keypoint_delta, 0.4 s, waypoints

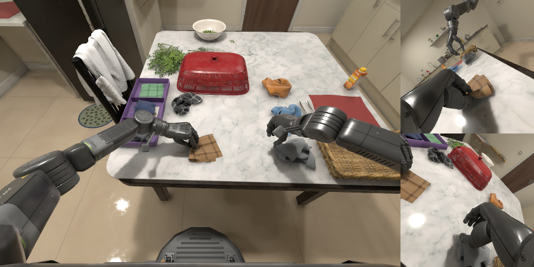R 268 527 372, 0 100 0, -20 1 98, 25, tips 15 27 124, 21 67 126, 4 67 125, -13 68 122, -28 70 110. L -29 614 395, 47 88 -2, -88 47 3, 0, tips 15 -37 125, 22 -52 126, 2 -49 127, -13 -47 121, -28 -49 110. Base. Head 0 52. Camera 642, 0 80 60, 100 0 0

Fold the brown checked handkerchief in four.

R465512491477502519483497506t500503500i500497499m500498500r500497500l500497500 L500500500t504464482i497519491m504512493r500500500l500499500 B500500500 E499499
